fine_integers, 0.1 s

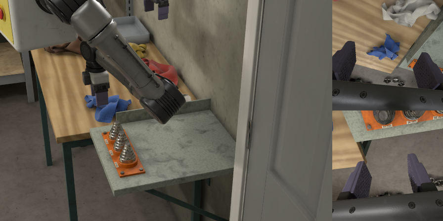R 191 -32 189, 3 0 -100, -20 -98 -1, 60. L 563 240 329, 0 0 -100, 0 -100 0, 94. Camera -450 -1513 1057, 45 74 -50, 86 -51 1
19133,-3226,18853,-31205,3196,-394,6000,56259,23951,32885,31414,12,4,9400

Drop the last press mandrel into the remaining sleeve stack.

18466,-3112,18753,-31194,3191,19,6000,56257,23941,32878,31416,15,4,9400
